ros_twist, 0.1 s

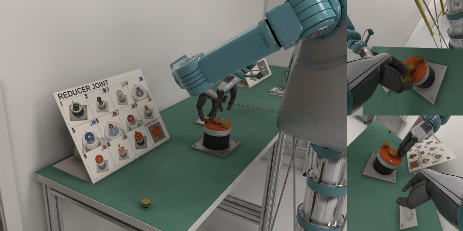R 491 -80 104, 0 0 -100, 26 97 0, 10, tips 16 29 124, 15 65 126, 7 43 74. L 440 93 121, 1 0 -100, 24 97 0, 17, tips 15 -30 124, 23 -62 125, 5 -62 125. Base. Camera -364 1022 589, 68 -64 -36, -68 -73 3

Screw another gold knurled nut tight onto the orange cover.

right_twist: {linear: {x: 0.000, y: 0.000, z: 0.000}, angular: {x: 0.00, y: 0.00, z: 0.00}}
right_gripper: {position: 0.011}
right_thumb: {thumb_x: 0.000, thumb_y: 0.000, thumb_z: 0.000}
right_index: {index_x: 0.000, index_y: 0.000, index_z: 0.000}
right_middle: {middle_x: 0.000, middle_y: 0.000, middle_z: 0.000}
left_twist: {linear: {x: 0.000, y: 0.000, z: 0.000}, angular: {x: -0.02, y: -0.01, z: -2.00}}
left_gripper: {position: 0.002}
left_thumb: {thumb_x: 0.000, thumb_y: 0.000, thumb_z: 0.000}
left_index: {index_x: 0.000, index_y: 0.000, index_z: 0.000}
left_middle: {middle_x: 0.000, middle_y: 0.000, middle_z: 0.000}
cmd_vel: {linear: {x: 0.000, y: 0.000}, angular: {z: 0.00}}
